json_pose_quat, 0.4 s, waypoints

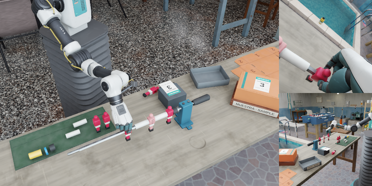R 661 -299 131, -6 2 -100, 92 -38 -6, 11, tips 15 29 124, 15 65 125, 7 44 64, -10 41 57, -21 41 52. Base. Camera 1232 -856 1060, -49 56 -67, 77 64 -2
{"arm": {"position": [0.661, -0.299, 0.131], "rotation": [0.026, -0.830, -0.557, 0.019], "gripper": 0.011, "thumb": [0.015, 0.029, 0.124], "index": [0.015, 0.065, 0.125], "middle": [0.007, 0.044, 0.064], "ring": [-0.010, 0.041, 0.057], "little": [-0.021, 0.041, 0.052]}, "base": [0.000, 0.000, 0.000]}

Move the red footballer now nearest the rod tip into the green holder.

{"arm": {"position": [0.624, -0.386, 0.132], "rotation": [0.027, -0.830, -0.557, 0.019], "gripper": 0.000, "thumb": [0.016, 0.041, 0.120], "index": [0.018, 0.051, 0.121], "middle": [0.006, 0.045, 0.063], "ring": [-0.011, 0.042, 0.056], "little": [-0.021, 0.042, 0.051]}}
